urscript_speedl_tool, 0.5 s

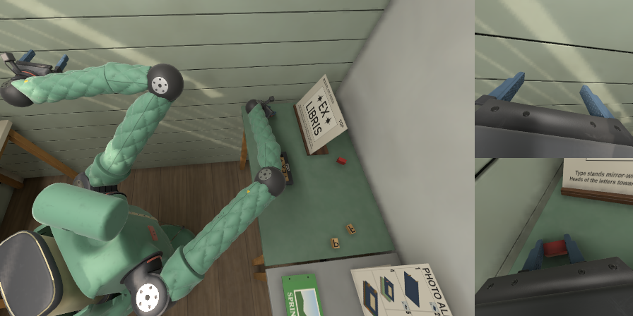R 247 1052 879, 60 65 47, 61 0 -79, 40. L -704 603 742, 3 7 100, 99 10 -4, 110. Base. Camera 1947, 3 89 46, 100 -4 0

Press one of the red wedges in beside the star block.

speedl(in_tool([0.056, 0.085, -0.120, 0.26, 0.00, -0.23]), a=5) # right
rq_move(184) # right
speedl(in_tool([0.000, 0.000, -0.001, 0.00, 0.00, 0.00]), a=5) # left
rq_move(0) # left
set_base([0.000, 0.000, -0.002])
